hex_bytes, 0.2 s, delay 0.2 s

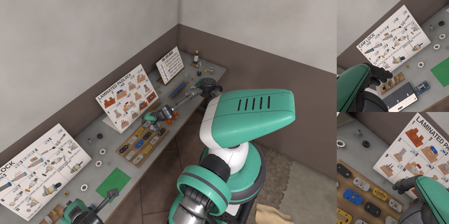R -103 934 659, 0 100 1, -82 -1 58, 96, tips 15 -12 123, 23 106 124, 6 106 125, -10 40 71, -21 38 70. L -278 746 154, 0 100 0, 82 0 -57, 96, tips 15 12 123, 21 -106 124, 4 -106 125, -13 -107 122, -28 -104 102. Base. Camera 1127, 0 77 64, 100 0 0

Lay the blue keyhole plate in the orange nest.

82783585E80080080013180386F80C80E76580D7FF78D8008008008007FB80D7D4800800800800800800000800800800800800800800800800800800800800800800800800800
